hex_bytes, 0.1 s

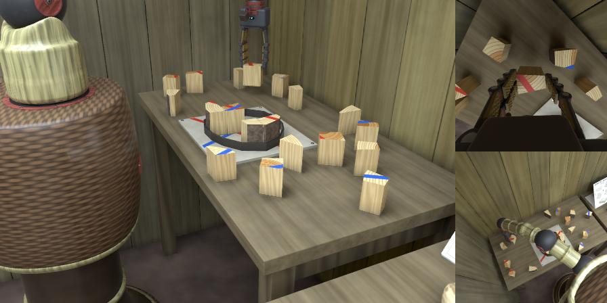R 88 376 1451, 1 100 0, 90 -1 -43, 59. Base. Camera 497, -1 44 90, 100 1 0

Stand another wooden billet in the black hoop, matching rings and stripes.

73E85674A8067FB78996B800800800
